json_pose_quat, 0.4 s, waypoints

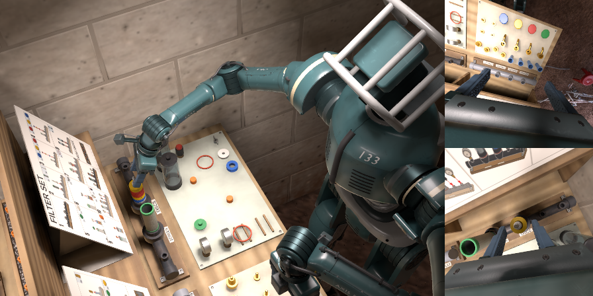R 539 -421 198, 41 -12 -91, -28 -96 0, 52. L 406 199 413, 0 0 -100, 0 100 0, 110. Base. Camera 721 586 1530, -27 -57 -78, -88 48 -5
{"right": {"position": [0.539, -0.421, 0.198], "rotation": [0.030, 0.966, -0.139, 0.215], "gripper": 0.052}, "left": {"position": [0.406, 0.199, 0.413], "rotation": [0.000, 0.000, 1.000, 0.000], "gripper": 0.110}, "base": [0.000, 0.000, 0.000]}

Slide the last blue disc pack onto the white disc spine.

{"right": {"position": [0.487, -0.424, 0.200], "rotation": [0.053, 0.942, -0.269, 0.193]}}
